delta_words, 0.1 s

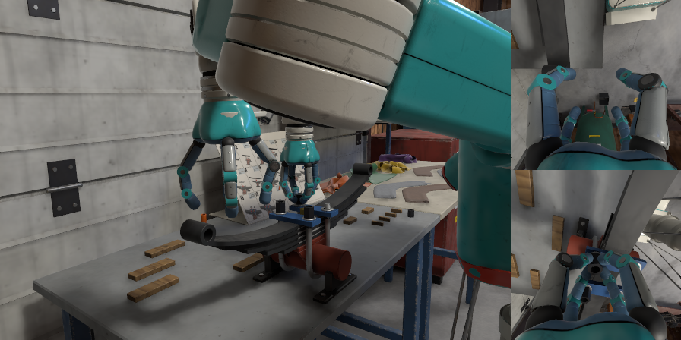R 94 209 838, 1 100 0, 37 0 -93, 15, tips 0 -15 123, 13 0 122, 0 13 123, -14 0 123. L -37 124 497, 1 100 0, 99 -1 11, 77, tips 0 45 123, 45 0 123, 0 -45 123, -45 0 123. Base. Camera 381, 0 17 98, 100 3 0

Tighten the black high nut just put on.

R left 1 up 1 cw 29 close 15t500516491i480500488m498476484r524500485 L right 0 close 1t500500500i500500500m500500500r500500500 B500500500
